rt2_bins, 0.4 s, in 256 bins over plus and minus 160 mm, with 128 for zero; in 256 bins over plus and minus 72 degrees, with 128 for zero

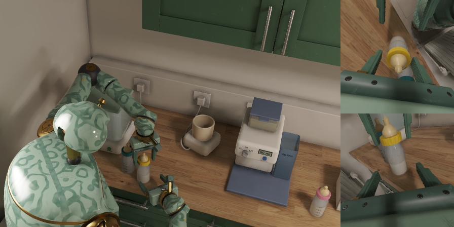R 378 158 973, -2 97 -24, 100 2 0, 84. L 379 232 1028, -1 2 -100, -100 5 1, 68. Camera -145 -893 2249, 38 68 -62, 89 -46 4

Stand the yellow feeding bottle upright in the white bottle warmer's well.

0 129 124 128 128 128 128 60 128 128 128 125 126 205 97
